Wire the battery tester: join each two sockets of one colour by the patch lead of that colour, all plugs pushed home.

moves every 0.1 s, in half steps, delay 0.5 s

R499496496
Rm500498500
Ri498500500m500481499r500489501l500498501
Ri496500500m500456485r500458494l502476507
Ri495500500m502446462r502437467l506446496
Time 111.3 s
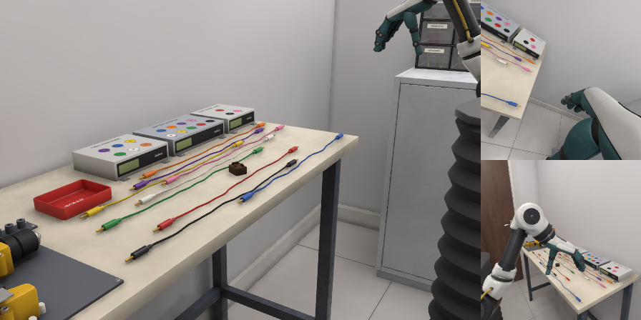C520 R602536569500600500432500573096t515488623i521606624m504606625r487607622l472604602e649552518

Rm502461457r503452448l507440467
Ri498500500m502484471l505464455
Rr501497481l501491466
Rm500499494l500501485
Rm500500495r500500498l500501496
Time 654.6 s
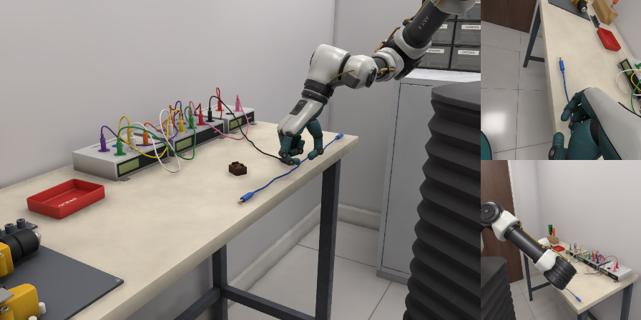C520 R532589497517598496409515461010t517529606i517565608m506543574r490540566l478539559e602541566

B501470478
B500481485
B500491493
hold
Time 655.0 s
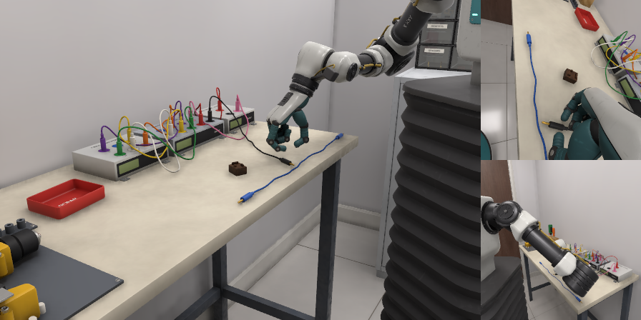C520 R528589523518598494406515469010t517529606i517565608m506543574r490540566l478539559e603540583

hold
hold
hold
hold
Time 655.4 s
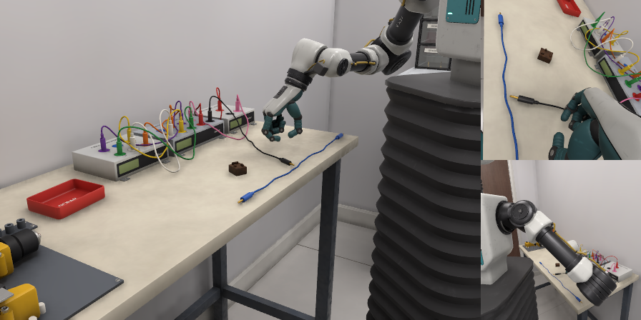C520 R526589539517598493404515474010t517529606i517565608m506543574r490540566l478539559e606541596

hold
hold
hold
R499498481490494499500
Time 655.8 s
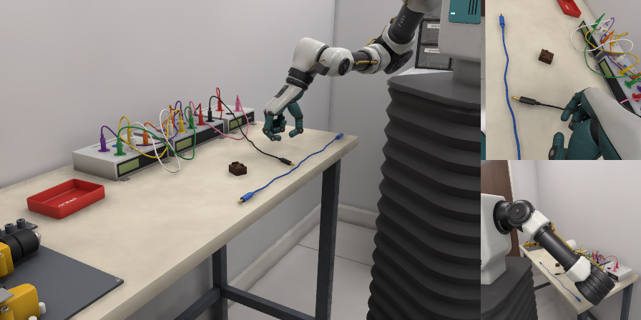C520 R527589538517598494404515475010t517529606i517565608m506543574r490540566l478539559e606541597

R497500466477490500500
R494500451469488498500
R493500440467488500500
R494498436467486500500
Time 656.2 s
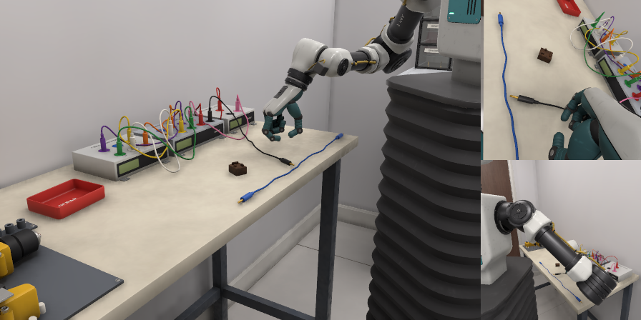C520 R526589539517598494404515474010t517529606i517565608m506543574r490540566l478539559e606541597

R496500439469486500500
R496500451469486500500
R495500464471488501500
R496500482480492499500
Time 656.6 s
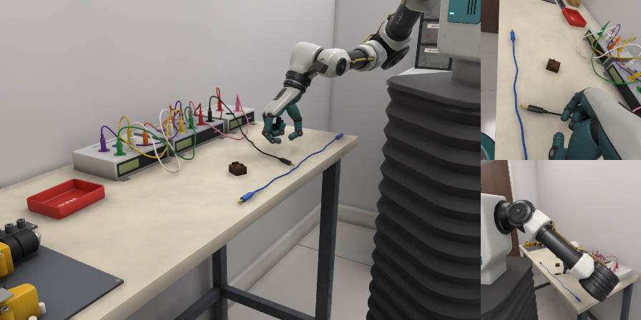C520 R526589532518596480406511467010t517529606i517565608m506543574r490540566l478539559e604538599

hold
hold
R501498496
hold
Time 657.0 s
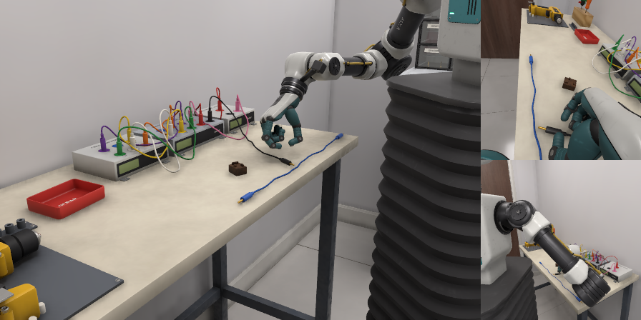C520 R525589521521590462410503456010t517529606i517565608m506543574r490540566l478539559e605545593

hold
R498510501500502500500
R495524505
R495532505500504500500
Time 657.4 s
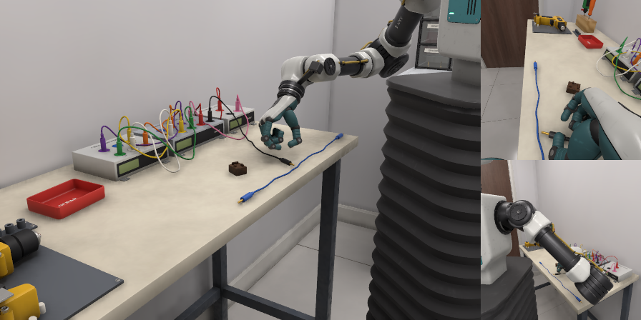C520 R525589519522587457411500454010t517529606i517565608m506543574r490540566l478539559e603543595

R497532505
R498526501
R498522499
R501514498
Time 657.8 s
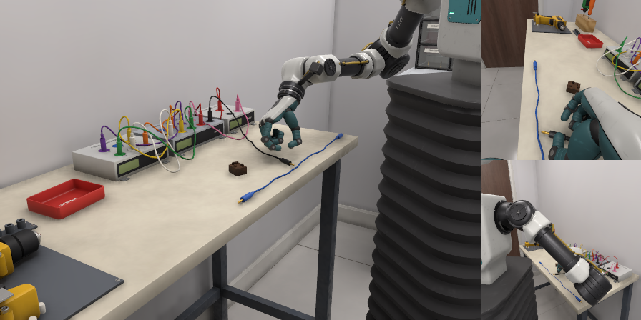C520 R525591520522587457411500455010t517529606i517565608m506543574r490540566l478539559e604544594

R501510498
hold
hold
hold
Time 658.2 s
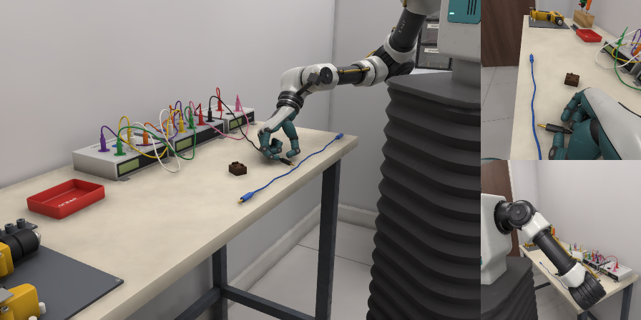C520 R524597521522587456410500456010t517529606i517565608m506543574r490540566l478539559e606548590

hold
Rt500505500i501495500
hold
Ri501495500
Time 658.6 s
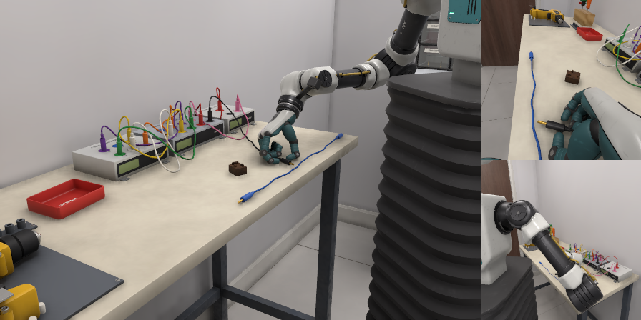C520 R524599521521587456410500456009t517529606i518565608m506543574r490540566l478539559e607550588

Ri500495500
Rt500501500i500495500
Rt500498500i500499500
Rt500501499i500497498m500501499r500500499
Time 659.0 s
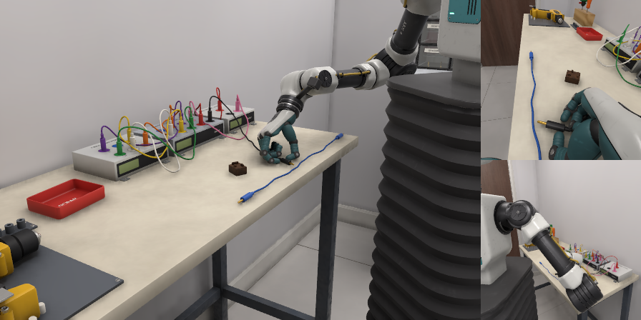C520 R524599521521587457410500456006t518532606i518562608m506543574r490540566l478539559e607550588

Rt500504498i501495498m500500497r500500497l501500497
Rm500500497
Rt500502499i500497499m500500497r500500497
Rm500500497r500500497l500500498
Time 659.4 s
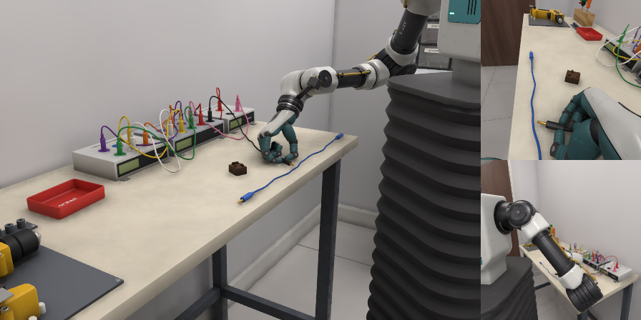C520 R524599521521587457410500456002t518534607i518557608m506543574r490540566l478539559e607550588

Rm500500497
Rt500502499r500501498l500501499
hold
hold
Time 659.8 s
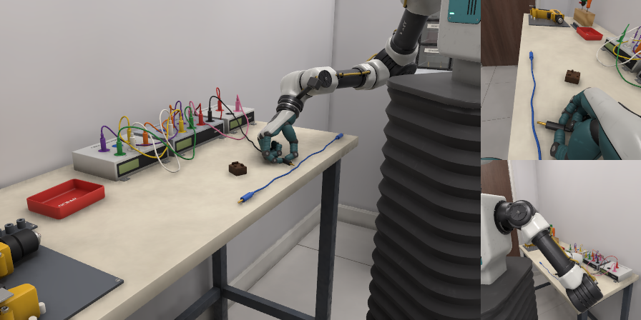C520 R524599521521587457410500456001t518534606i519556608m507543571r490540563l479539557e607550588

hold
hold
R499500498
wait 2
R498490499t500503499i501496499
R497482503504502501500t500506497i501494497
R495470511515508500500t501508496i502491495m500501498r500501498l500500498
